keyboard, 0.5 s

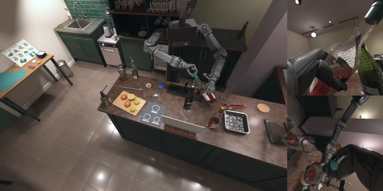R 344 820 838, 53 64 -56, 75 -6 65, 26, tips 12 16 104, 20 54 105, 5 54 105, -9 36 47, -18 35 43. L 429 934 729, -63 57 -53, -1 68 73, 71, tips 12 5 104, 17 -83 106, 3 -74 107, -10 -74 103, -23 -79 90. Base. Camera 1141, -8 79 61, 99 10 0

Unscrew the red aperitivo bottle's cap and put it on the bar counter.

R> a3 f1 k28 q34 j29 x15 L> x15 thumb -1 0 0 ring 0 -1 -1
